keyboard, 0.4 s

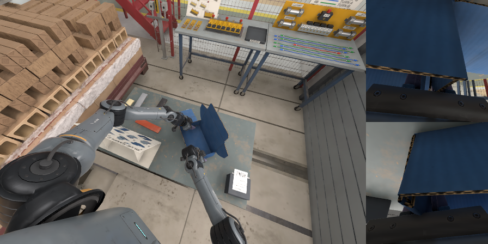R 137 869 190, 48 87 5, -31 12 94, 19. L 71 865 427, 54 83 16, -29 0 96, 22. Base. Head 41 62. Camera 893, 0 88 47, 100 0 0

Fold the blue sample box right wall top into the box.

R> f6 s1 x2
